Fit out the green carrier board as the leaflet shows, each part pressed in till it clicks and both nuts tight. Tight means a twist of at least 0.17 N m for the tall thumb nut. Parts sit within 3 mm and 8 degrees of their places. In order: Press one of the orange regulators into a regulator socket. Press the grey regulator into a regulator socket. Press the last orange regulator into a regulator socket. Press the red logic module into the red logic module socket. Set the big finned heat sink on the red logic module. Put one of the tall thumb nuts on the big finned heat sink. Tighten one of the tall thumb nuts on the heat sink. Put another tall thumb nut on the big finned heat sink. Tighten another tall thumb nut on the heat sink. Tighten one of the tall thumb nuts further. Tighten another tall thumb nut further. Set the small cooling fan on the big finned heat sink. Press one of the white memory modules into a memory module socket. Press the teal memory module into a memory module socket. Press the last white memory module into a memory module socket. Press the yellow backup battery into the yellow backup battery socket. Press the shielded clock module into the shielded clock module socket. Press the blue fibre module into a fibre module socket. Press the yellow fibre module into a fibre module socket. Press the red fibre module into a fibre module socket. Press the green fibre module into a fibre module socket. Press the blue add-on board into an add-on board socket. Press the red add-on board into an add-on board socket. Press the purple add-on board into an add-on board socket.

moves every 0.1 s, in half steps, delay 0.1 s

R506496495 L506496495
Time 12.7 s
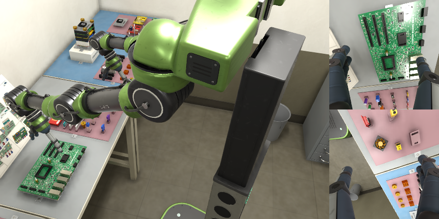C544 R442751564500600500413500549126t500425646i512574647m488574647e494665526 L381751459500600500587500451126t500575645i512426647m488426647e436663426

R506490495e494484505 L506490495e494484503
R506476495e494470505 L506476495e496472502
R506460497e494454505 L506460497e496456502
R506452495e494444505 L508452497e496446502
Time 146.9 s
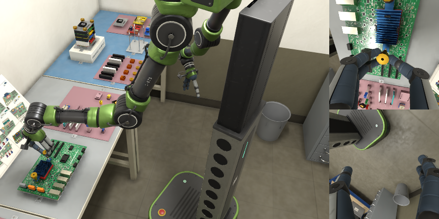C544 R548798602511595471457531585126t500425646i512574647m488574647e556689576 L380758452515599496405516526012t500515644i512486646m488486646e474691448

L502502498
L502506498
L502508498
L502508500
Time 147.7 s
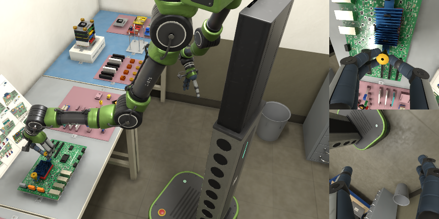C544 R548798602511595471457531585126t500425646i512574647m488574647e556689576 L380761452515599497405516526012t500515644i512486646m488486646e474691448

hold
L502504500500510500500t500484493i500516493m500516493
L502506500500522500500t500485495i500515494m500514494
L502508500500546500500
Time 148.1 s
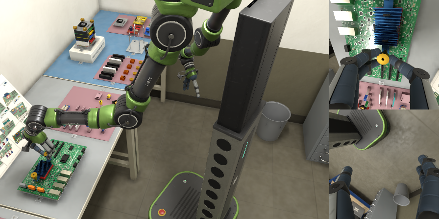C544 R548798602511595471457531585126t500425646i512574647m488574647e556689576 L380761452515599496406516529013t500516644i512486646m488486646e474691448

L504506502500572500500t500484494i500514494
L504504502500600500500
L504502502500620500500t500482492i500516493m500516493
L506502501502632500500t500480491i500517493
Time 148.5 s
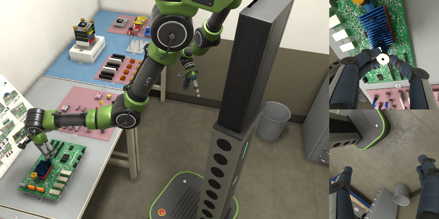C544 R548798602511595471457531585126t500425646i512574647m488574647e556689576 L380762452512599489429516568013t500516645i512486646m488486646e472690447

L506502501502636500500t500478490i500519492m500518492
L506502499502638500500t500477489i500520491m500520491
L506500499500638498500t500478489
L506500497500638498500
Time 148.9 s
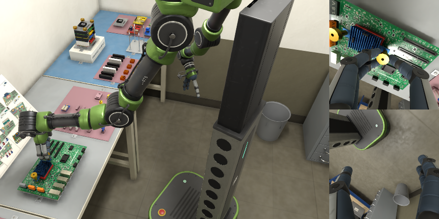C544 R548798602511595471457531585126t500425646i512574647m488574647e556689576 L381762453500599484502516599012t500515644i512486646m488486645e466688446

L506500495500638498500
L506500495500636498500
L504500496498636500500
L503500494498636500500
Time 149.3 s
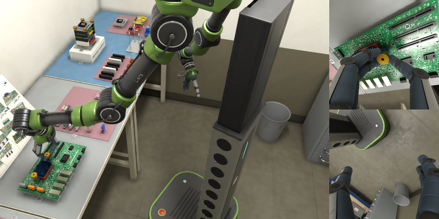C544 R548798602511595471457531585126t500425646i512574647m488574647e556689576 L381762452488599489574516565012t500515644i512486646m488486646e459684447

L503500494498638500500
L501500494498638498500
L499500494496638498500
L499500494496638500500
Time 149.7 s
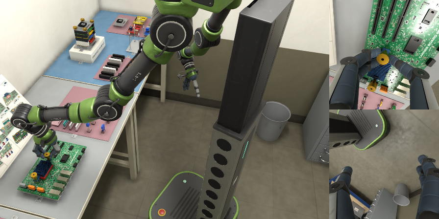C544 R548798602511595471457531585126t500425646i512574647m488574647e556689576 L381762452484599502598517489012t500515644i512486646m488486645e457682449

L497500494498638500500
L497500494498638500500
L498500496498638502500
L496500496498638502500
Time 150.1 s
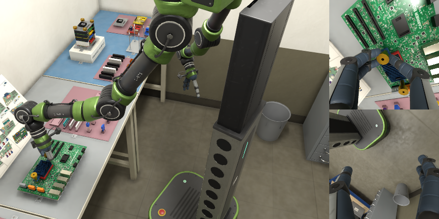C544 R548798602511595471457531585126t500425646i512574647m488574647e556689576 L381762451490599514558517420012t500516644i512486646m488486645e459684451

L496500498498638502500
L496500500498638504500
L496500500498638504500
L498500502498638504500
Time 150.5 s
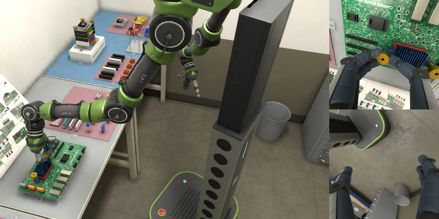C544 R548798602511595471457531585126t500425646i512574647m488574647e556689576 L380762451503599517479517404012t500516644i512486646m488486645e466687451

L498500502498636504500
L498500502500626504500
L498500502500612504500
L498500502500588504500
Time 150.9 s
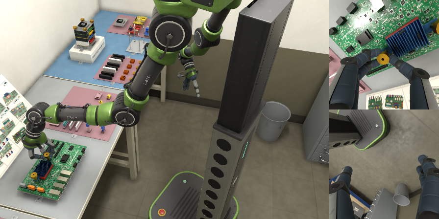C544 R548798602511595471457531585126t500425646i512574647m488574647e556689576 L380762452514599510416517448012t500516644i512486646m488487645e472690450

L500500502500564504500
L500500500500536502500
Lt500480492i500519492m500517492
Lt500485495i500515494m500514494
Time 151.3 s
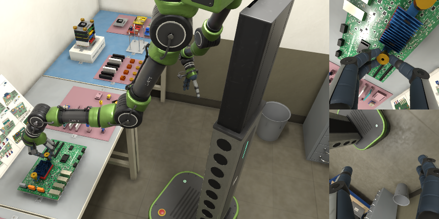C544 R548798602511595471457531585126t500425646i512574647m488574647e556689576 L380762452515599504403515481012t500516644i512486646m488486645e474691449

Lt500483493i500517493m500516493
Lt500480491i500519492m500518492
Lt500484493i500515494m500514494
L500500500500496500500t500494498i500505498m500505498
L502498498500490500500t500501500i500499500m500499500
L502498498500478500500t500503500i500498500m500498500
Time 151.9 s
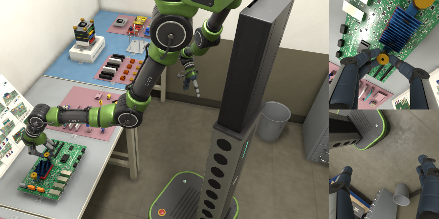C544 R548798602511595471457531585126t500425646i512574647m488574647e556689576 L380762452515599504403515481013t500516645i512485647m488486646e474691449

L502498498500462500500t500503500i500498500m500497500
L502498498500436500500t500504500i500496500m500497500
L504498498500412500500t500506500i500492499m500494500
L504498496500390500500t500504501i500493500
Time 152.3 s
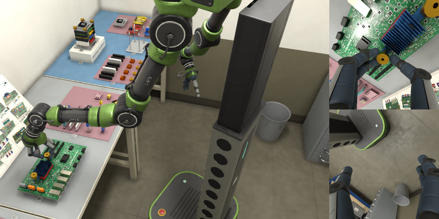C544 R548798602511595471457531585126t500425646i512574647m488574647e556689576 L380762452514599507409516461021t500520645i512482647m488482646e474691450

L504498496500376500500t500503501i500496500
L504498496500368500500i500499500
L504498498500366500500m500499501
L506498497500366500500
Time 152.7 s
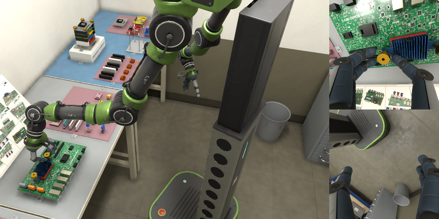C544 R548798602511595471457531585126t500425646i512574647m488574647e556689576 L380762452506599515457516411030t500524646i512476646m488477646e470689451

L506498497500366500500
L506498499500366500500
L506498499500366498500
L504498500500366498500
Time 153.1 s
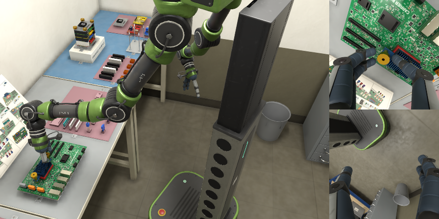C544 R548798602511595471457531585126t500425646i512574647m488574647e556689576 L381762452492599515535517408031t500524646i512476646m488476647e463686452

L504498502500366498500
L504498502500366498500
L502498502500366498500
L502498502500366500500
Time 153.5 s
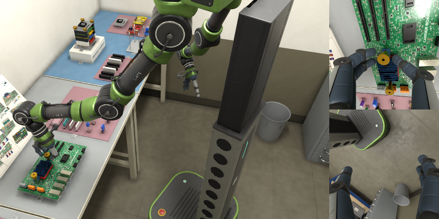C544 R548798602511595471457531585126t500425646i512574647m488574647e556689576 L381762452484599505591517463031t500524646i512476646m488477647e458683451

L502498502500368500500
L502498502502366500500
L502498502502366500500
L500498502502366500500
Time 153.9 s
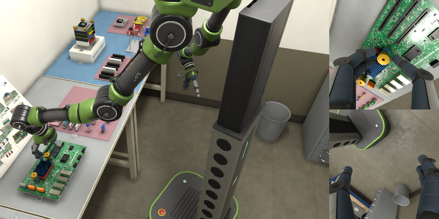C544 R548798602511595471457531585126t500425646i512574647m488574647e556689576 L381762452485599492590517541031t500524646i512476646m488477647e457682448

L500498502502366500500
L498498502502366500500
L500498502502366500500
L498498500500366500500
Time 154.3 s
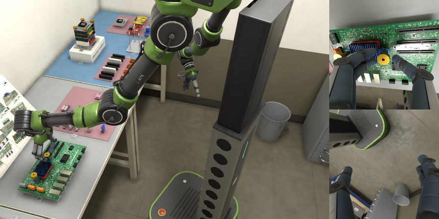C544 R548798602511595471457531585126t500425646i512574647m488574647e556689576 L381762453496599484531516594031t500525646i512476646m488477647e462685446

L500500498500366500500
L498498498500366502500
L500498498500368502500
L500498498500378502500
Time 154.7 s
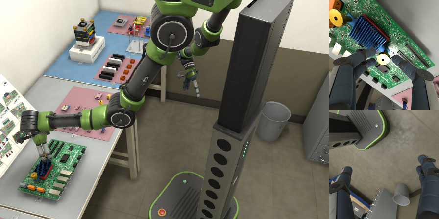C544 R548798602511595471457531585126t500425646i512574647m488574647e556689576 L380762452509599486452517586031t500524646i512476646m488477647e469689447

L500498498500392502500
L500498498500416502500
L500498498500438502500
L500500498500464502500
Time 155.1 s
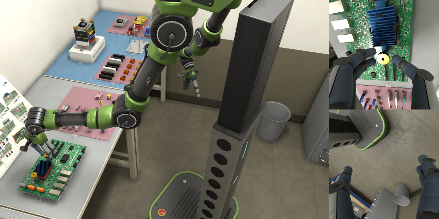C544 R548798602511595471457531585126t500425646i512574647m488574647e556689576 L380762452515599495409516538031t500524646i512476646m488477647e473691448

L502500500
hold
hold
hold
